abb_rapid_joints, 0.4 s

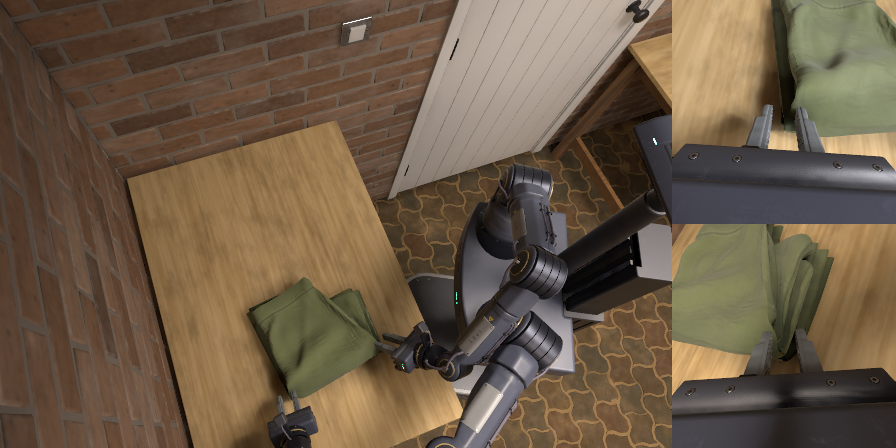R joints -82 81 -18 80 -47 54 151, 372 208 62, 71 -27 -66, -57 -77 -29, 26. L joints 54 72 58 48 -25 73 -84, 606 385 63, 27 -69 -67, -88 -46 13, 26. Torso joints 592. Base. Camera 555 473 1448, -1 -39 -92, -99 -12 6
T_ROB_R: MoveAbsJ [-81.9,81.1,-17.6,80.5,-47.0,54.2,150.6], vmax, fine, tool0;
T_ROB_R: g_MoveTo 26.4;
T_ROB_L: MoveAbsJ [54.4,72.0,57.8,48.2,-25.0,72.6,-83.8], vmax, fine, tool0;
T_ROB_L: g_MoveTo 26.4;
Set_torso [592.0];
Set_base [0.0,0.0,0.0];

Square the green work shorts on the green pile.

T_ROB_R: MoveAbsJ [-81.2,78.0,-16.0,79.9,-42.6,55.5,147.3], vmax, fine, tool0;
T_ROB_L: MoveAbsJ [54.8,67.3,55.8,52.4,-26.9,69.1,-79.9], vmax, fine, tool0;
Set_base [0.0,-0.1,0.0];
